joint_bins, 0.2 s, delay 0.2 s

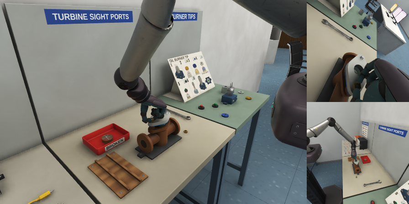R joints -40 70 -34 82 2 53 122, 541 39 132, 1 0 -100, -21 -98 0, 5, tips 18 32 107, 18 60 108, 7 45 62, -10 42 56, -22 42 51. Torso joints 921. Base. Camera 121 543 505, 58 -71 -40, -78 -63 -1

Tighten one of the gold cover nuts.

133 131 128 120 137 140 142 30 128 125 129 127 132 128 128 128 128 128 128 128 128 128 128 128 128 128 128
